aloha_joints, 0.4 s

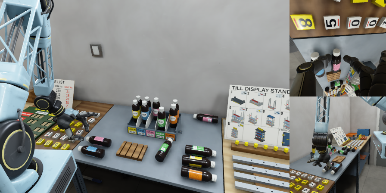R joints -3 44 20 130 -86 40 115, 556 54 71, 19 -41 -89, 94 -20 29, 35, tips 0 -30 176, 30 125 157, 0 28 178, -30 124 157. Torso joints 606. Base. Camera -228 -406 717, 88 11 -47, 9 -99 -6
[-0.053, 0.769, 0.342, 2.267, -1.497, 0.698, 2.013, 0.23, 0.000, -0.030, 0.176, 0.030, 0.125, 0.157, 0.000, 0.028, 0.178, -0.030, 0.124, 0.157, 0.606, 0.000, 0.000, 0.000]

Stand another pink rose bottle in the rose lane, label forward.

[-0.051, 0.781, 0.333, 2.266, -1.519, 0.688, 2.026, 0.23, 0.000, -0.030, 0.176, 0.030, 0.125, 0.157, 0.000, 0.028, 0.178, -0.030, 0.124, 0.157, 0.606, 0.000, 0.000, 0.000]
